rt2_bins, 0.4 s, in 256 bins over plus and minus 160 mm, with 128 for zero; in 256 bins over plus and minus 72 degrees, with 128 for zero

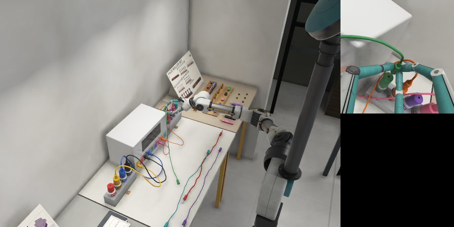R 816 -487 1038, 83 19 -53, 20 -98 -3, 10, tips 0 -13 200, 7 8 200, -6 8 200. Base. Camera -9 978 2341, 37 -69 -62, -88 -47 0

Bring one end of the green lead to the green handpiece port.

0 128 128 118 128 128 128 243 128 128 128 128 128 128 128 128 128 128 128 128
